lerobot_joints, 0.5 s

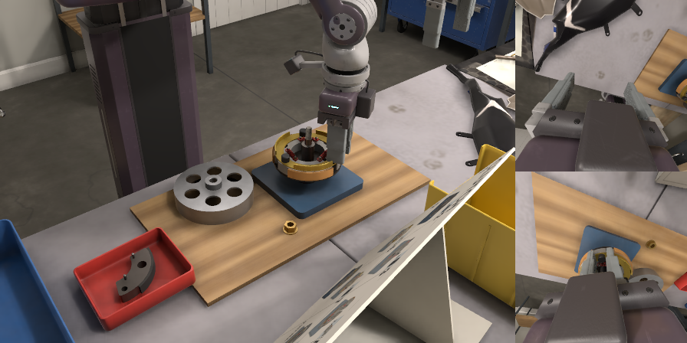R joints -33 64 23 55 0 38 0, 482 85 91, 1 0 -100, 54 -84 0, 21. L joints 32 34 25 94 0 26 -21, 403 400 193, 1 1 -100, 18 -98 -1, 94. Torso joints 789. Base. Camera 1022 -412 596, -68 42 -60, 54 84 -2
{"right_j1.pos": -33.0, "right_j2.pos": 63.7, "right_j3.pos": 23.3, "right_j4.pos": 54.5, "right_j5.pos": 0.0, "right_j6.pos": 37.9, "right_j7.pos": 0.2, "right_grip.pos": 23, "left_j1.pos": 31.5, "left_j2.pos": 34.3, "left_j3.pos": 25.3, "left_j4.pos": 93.6, "left_j5.pos": -0.2, "left_j6.pos": 26.0, "left_j7.pos": -21.1, "left_grip.pos": 100, "t1.pos": 788.6, "forward.pos": 0.0, "left.pos": 0.0, "turn_left.pos": 0.0}

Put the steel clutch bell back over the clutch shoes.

{"right_j1.pos": -32.9, "right_j2.pos": 60.7, "right_j3.pos": 23.7, "right_j4.pos": 56.5, "right_j5.pos": 0.0, "right_j6.pos": 38.7, "right_j7.pos": 0.1, "right_grip.pos": 22, "left_j1.pos": 31.5, "left_j2.pos": 34.3, "left_j3.pos": 25.3, "left_j4.pos": 93.6, "left_j5.pos": -0.2, "left_j6.pos": 25.9, "left_j7.pos": -21.2, "left_grip.pos": 100, "t1.pos": 788.8, "forward.pos": 0.0, "left.pos": 0.1, "turn_left.pos": 0.0}
